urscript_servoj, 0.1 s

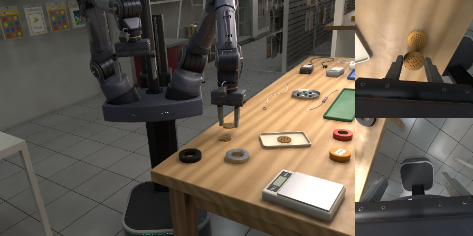R joints -43 34 -10 78 -11 80 37, 445 9 236, 0 0 -100, 0 -100 0, 110. L joints 11 29 -1 100 -25 51 -20, 459 315 48, -1 0 -100, -40 -91 1, 44. Torso joints 513. Camera 1509 205 495, -93 -6 -37, -3 100 -9
servoj([-0.7540, 0.5905, -0.1801, 1.3562, -0.1915, 1.4049, 0.6432]) # right
rq_move(0) # right
servoj([0.1936, 0.5021, -0.0146, 1.7381, -0.4379, 0.8851, -0.3428]) # left
rq_move(153) # left
set_torso([0.513])

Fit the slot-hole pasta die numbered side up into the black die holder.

servoj([0.1933, 0.5227, 0.0216, 1.7136, -0.4660, 0.8997, -0.4635]) # left
rq_move(167) # left
